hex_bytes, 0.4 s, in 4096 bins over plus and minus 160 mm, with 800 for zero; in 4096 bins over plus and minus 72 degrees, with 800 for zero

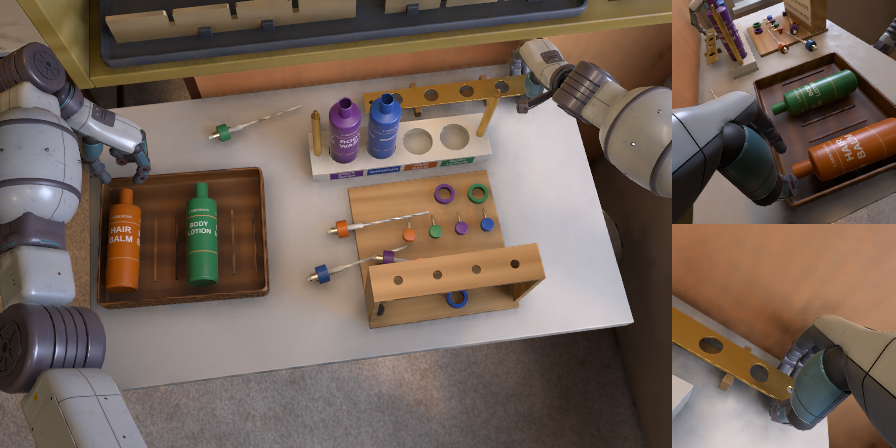R 381 1168 724, -2 99 14, -13 -15 98, 39, tips 21 28 153, 30 87 155, 6 88 154. L -403 1111 492, -14 95 -29, -98 -17 -8, 21, tips 21 -29 153, 22 -87 155, 9 -54 92. Base. Camera 1195, 0 94 34, 100 0 0

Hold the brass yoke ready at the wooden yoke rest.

91F7D77FE800800800CBB800800800800800800800800800800800800800800800D34800800800800800800800800800800800800
